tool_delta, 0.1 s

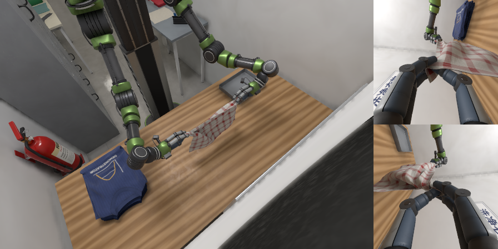R -72 719 381, 81 0 58, -1 -100 0, 0, tips 0 0 142, 12 3 147, -12 3 148. L 199 719 579, -81 0 -59, 0 100 0, 0, tips 0 -1 141, 12 -6 147, -12 -4 147. Base. Camera 1049, -7 85 52, 100 8 0

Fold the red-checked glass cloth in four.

R500500500500501500500t500523484i500475485m500475484 L500500500500500500501t500478485i500526485m500524486 B500500500
